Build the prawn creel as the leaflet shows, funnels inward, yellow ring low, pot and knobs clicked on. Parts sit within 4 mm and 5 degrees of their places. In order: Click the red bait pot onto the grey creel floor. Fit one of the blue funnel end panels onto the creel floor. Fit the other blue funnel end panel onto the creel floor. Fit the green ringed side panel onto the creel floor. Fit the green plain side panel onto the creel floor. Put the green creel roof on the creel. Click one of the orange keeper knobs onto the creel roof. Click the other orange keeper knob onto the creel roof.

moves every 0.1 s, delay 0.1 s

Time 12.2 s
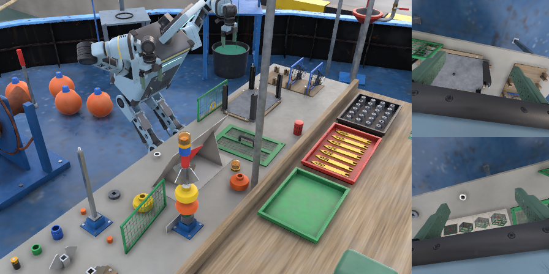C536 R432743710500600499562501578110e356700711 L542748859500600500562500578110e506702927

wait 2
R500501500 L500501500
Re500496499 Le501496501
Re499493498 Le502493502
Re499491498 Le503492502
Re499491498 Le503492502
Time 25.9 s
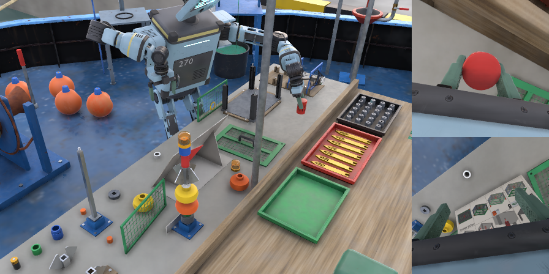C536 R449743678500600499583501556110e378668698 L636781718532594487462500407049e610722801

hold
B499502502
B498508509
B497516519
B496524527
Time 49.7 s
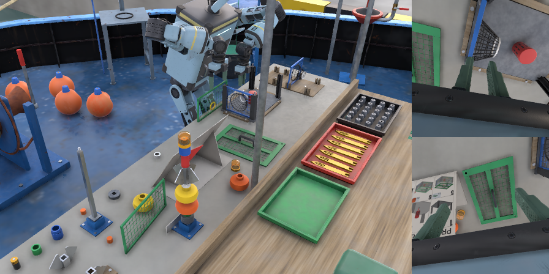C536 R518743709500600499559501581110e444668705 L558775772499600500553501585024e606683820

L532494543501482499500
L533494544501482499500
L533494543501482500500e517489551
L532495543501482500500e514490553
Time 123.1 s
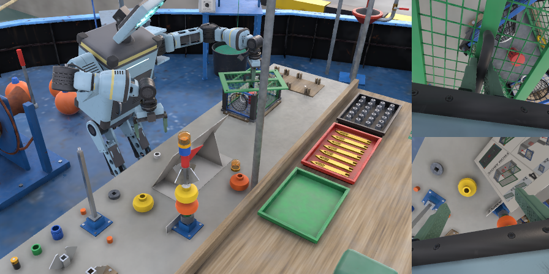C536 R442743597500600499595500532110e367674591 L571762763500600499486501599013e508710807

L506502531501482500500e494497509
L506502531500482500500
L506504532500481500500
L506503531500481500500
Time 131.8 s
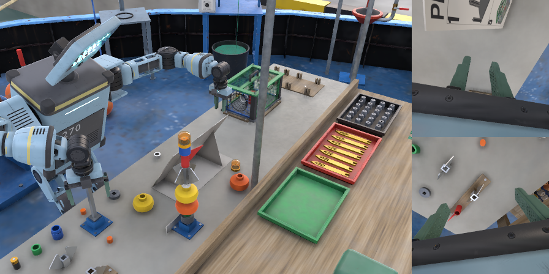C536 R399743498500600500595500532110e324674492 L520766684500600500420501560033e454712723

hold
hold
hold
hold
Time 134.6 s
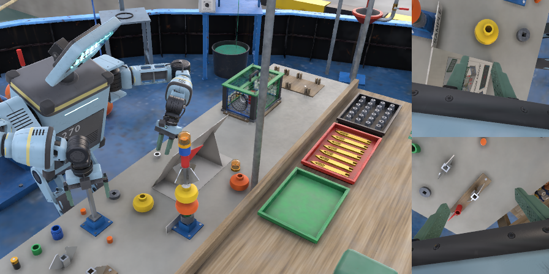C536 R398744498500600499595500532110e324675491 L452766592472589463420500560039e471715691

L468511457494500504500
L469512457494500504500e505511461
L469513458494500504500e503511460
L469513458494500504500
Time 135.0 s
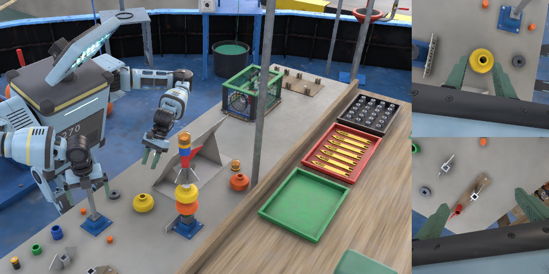C536 R398743498500600499595500532110e324674491 L438771573467583456420500560042e474721674

L469515458495500504500
L470514457495500503500
L470517458495500503500e492518460
L471521460495500503500e489519462
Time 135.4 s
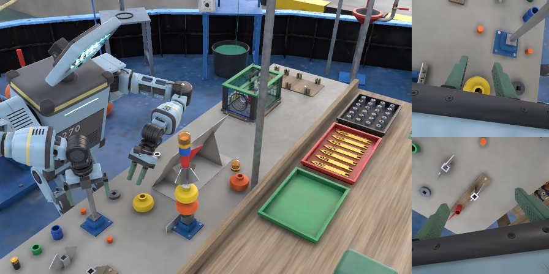C536 R398743498500600499595500532110e324674491 L426776557463579451420500560042e473728656

L473525462495500503500e486522464
L475530464496500503503e484525467
L477535467496500502500e481526470
L479539470497500501500e479526473
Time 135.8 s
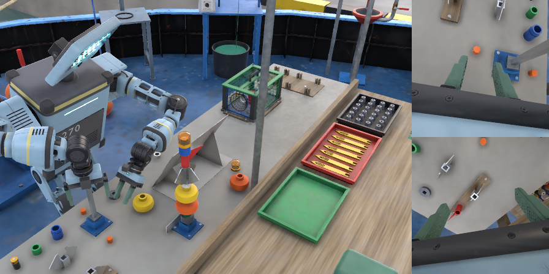C536 R398744498500600499595500532110e324674491 L412789539458573446420499561045e467737640

L482541475498500501500e478526476
L486542480e479525481
L491534486e483520486
L495525491e488513491
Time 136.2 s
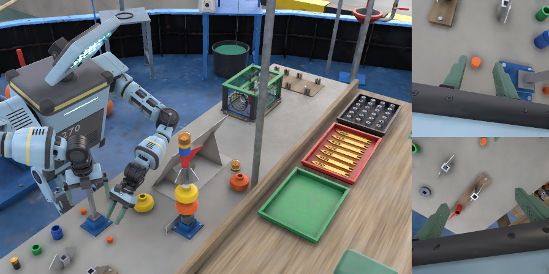C536 R398744497500600499595500532110e324674492 L405806529457571444421499561045e457748629

L498513496
L500504499
hold
hold
hold
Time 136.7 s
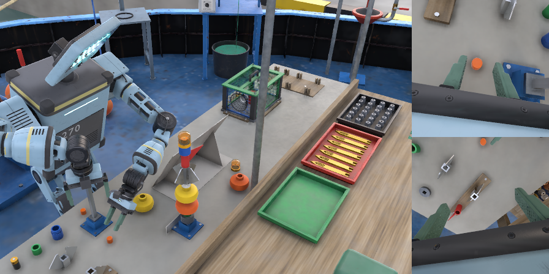C536 R398743498500600499595500532110e324674491 L404811527457571444420500561045e454751627

L499509498
L498518495
L495526492
L495528490
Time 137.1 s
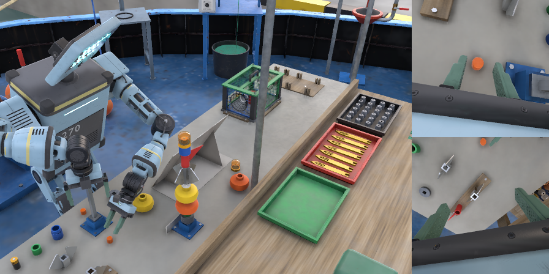C536 R398743498500600499595500532110e324674491 L403816526457571444420500561045e452754626

L494525492
L496518494
L498510497
hold
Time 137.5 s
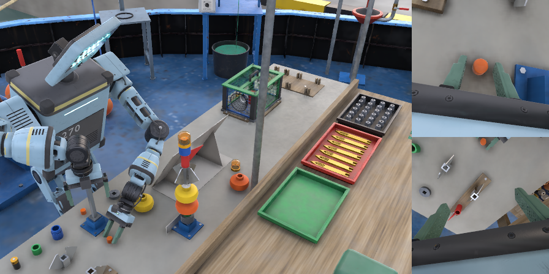C536 R398743498500600499595500532110e324674491 L401826523457571444420500561045e445759623

hold
L501500500500499500460
L501500500500500500460
L500500500500500500462e501497499
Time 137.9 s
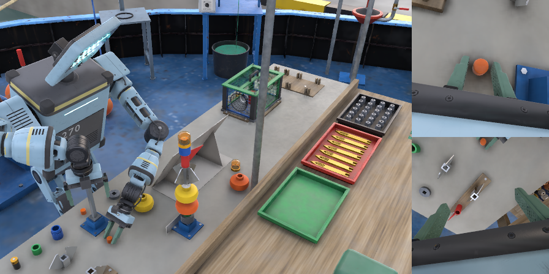C536 R398743498500600499595500532110e324674491 L401826523458571444420500560031e444760623

hold
hold
hold
hold
R494500491 L500488500
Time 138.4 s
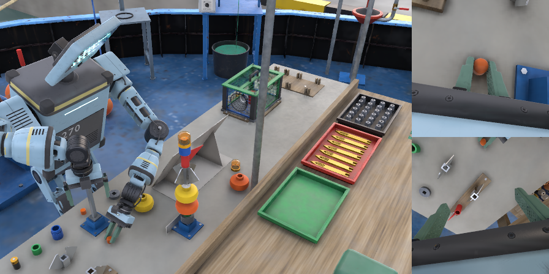C536 R398744497500600499595500532110e324674491 L401826523457571444420500560023e445759622

R487500481 L500474500500502500500
R479499471 L499462501500508500500
R474500464 L497455502500514500500e514478496
R471500460 L498452502500517500500e512476494
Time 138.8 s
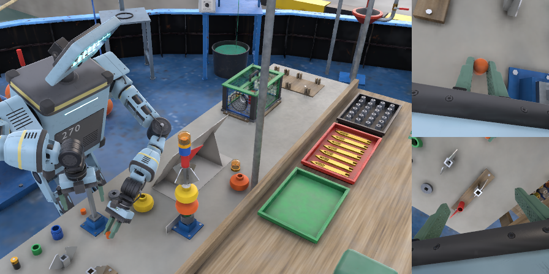C536 R393743490500600500595500532110e318676490 L401816523455571446423500564023e448755623

R471500458 L498452502500519500500e508478492
R471499458 L498452502500519500500e504479490
R471500458499500500500 L498453503500519500500e502479488
R472499460 L498454503500519500500e500478487
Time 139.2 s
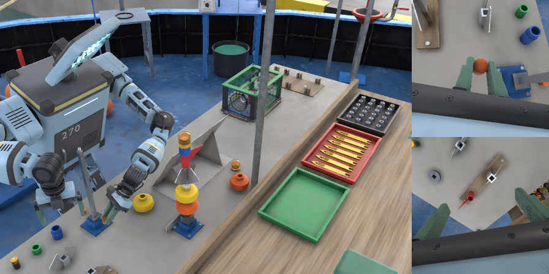C536 R382743475500600500595500532110e305682488 L400798524444571457440500580023e452745619

R474500463 L498457503501518500500
R479500471 L499465502501514500500
R485500480 L500476502500509500500
R493499490 L500488501500505501500
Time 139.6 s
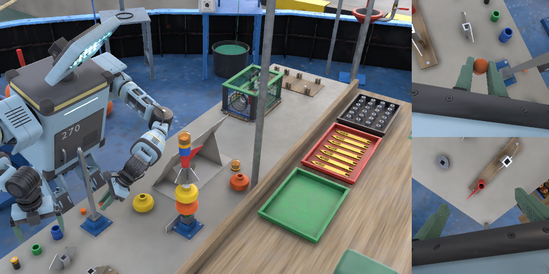C536 R369744458500600500595500532110e298686488 L399777525434571476465500594023e452736614

R498499497
L500500500500500500500
hold
hold
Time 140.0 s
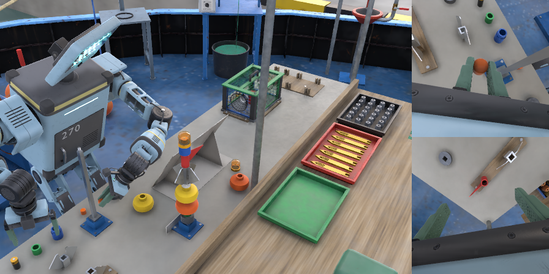C536 R367743456500600500595500532110e297686488 L399774525432570479469500595023e451735612

hold
B497503500
B493509500
B488515500
B483520500
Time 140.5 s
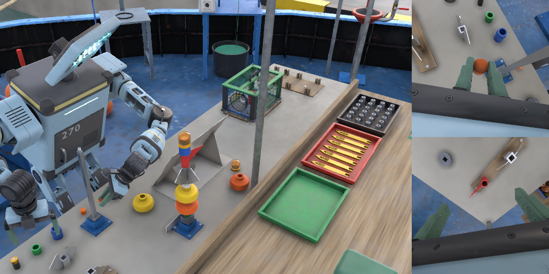C536 R366744457500600500595500532110e297686490 L399774526433571478469500595023e451735614

B478525500
L499500501 B475529499
B473532499
B471535500
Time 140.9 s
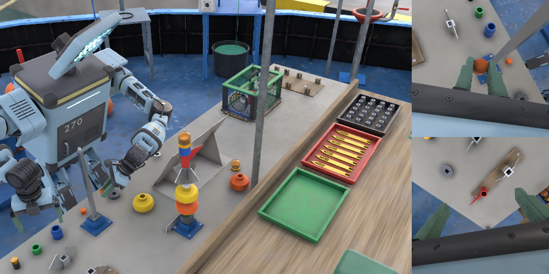C536 R365744471500600500595500532110e296686504 L398774540433571478469500595023e450735628

B469536500
B469536500
B471535499
B472533499
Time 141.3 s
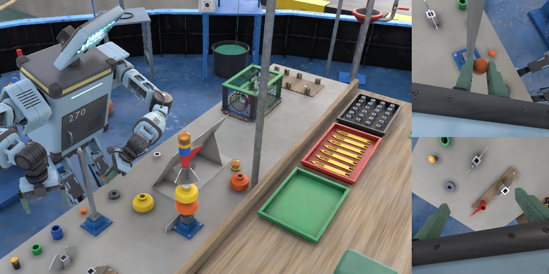C536 R364743491500600500595500532110e295686524 L397774561433571478469500595023e449735648

B475530500
B478526500
B482521500
B486516500
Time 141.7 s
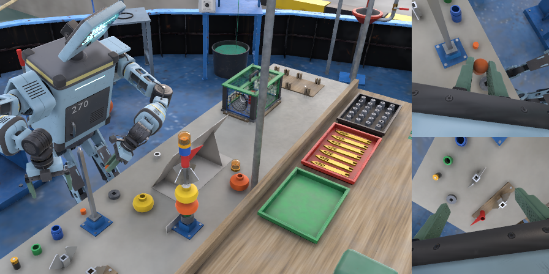C536 R363743509500600499595500532110e294686541 L396774578433571478469500595023e448735665

B491510500
hold
hold
hold
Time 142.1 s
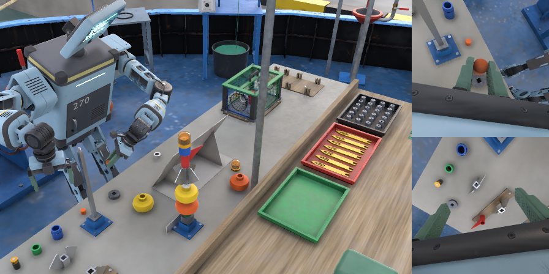C536 R363743516500600499595500531110e293686548 L395774585433571478469500595023e448735671

hold
hold
R497489503500501500500
R494482504500504500495
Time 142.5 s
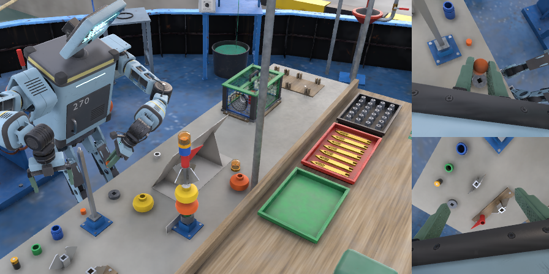C536 R363743515500600500595500531110e293686547 L395774584433571478469500595023e448735671

R487490508500508500500
R479507513500512500493
R473521517500516500500
R470528519500518500494
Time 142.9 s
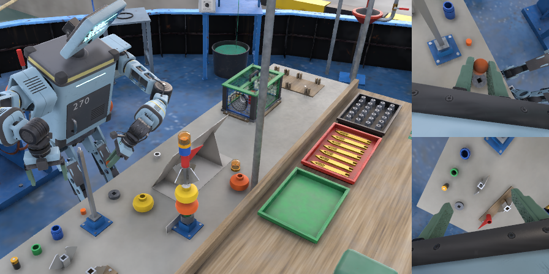C536 R357741518500600499598500521099e287688549 L395774584433571478469500595023e448735671

R469531519501518501500
R469531520501518501494
R472531520500518500500
R475531520500519500494
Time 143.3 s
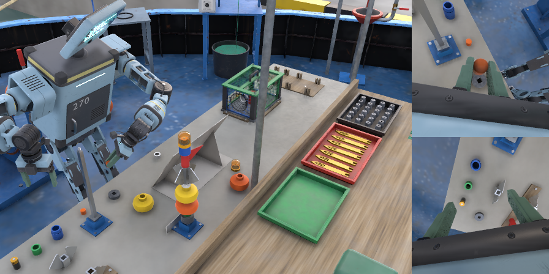C536 R345753527500600500600500494087e272703552 L395774584433571478469500595023e448735671

R480531520501519500500
R485531521501518501494e483531513
R491531521500518501500e487520511
R496531520500519500495
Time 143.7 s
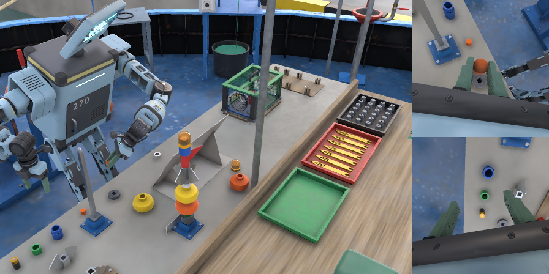C536 R336767536500600500594500466075e263721558 L395774584433571478469500595023e448735671

R502531520501519500500
R507531520501518500494
R513531521500518500500
R517531521500519501494
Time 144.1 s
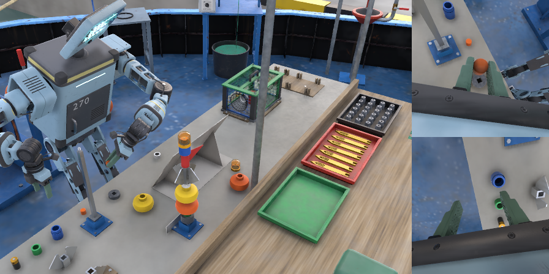C536 R337780545500600500581500442064e261724559 L395774584433571478469500595023e448735671

R521530519500519501500
R525529519500518500494e554448473 Le500500501
R528530520501518499500
R531531521501518499495
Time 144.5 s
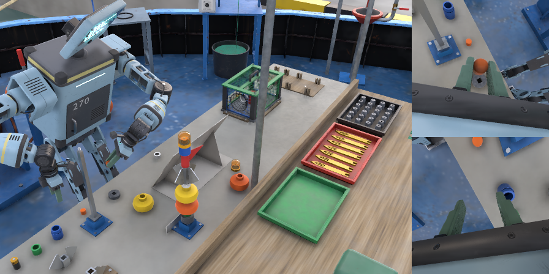C536 R346793553499600499563500422052e278704549 L395774584433571478469500595023e448735671

R531530521501518500500
R530529521501517500497
R525524517500514499500
R518517512500511499500
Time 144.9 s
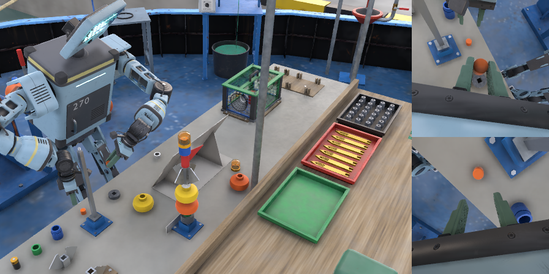C536 R358806561499600500540501408044e305700542 L395774584433571478469500595023e448735671

R510509507
R504503503500502499500
hold
R500500499500500500500
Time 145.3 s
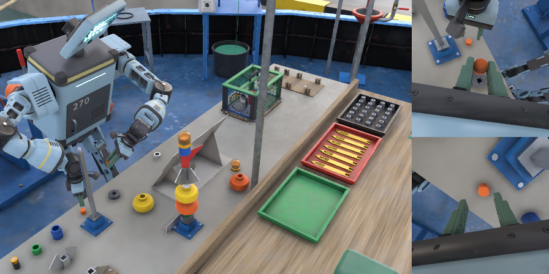C536 R364811565500600500531500405044e314703542 L395774584433571478469500595023e448735671

hold
R500501500
R499507498
R498516495e513502501
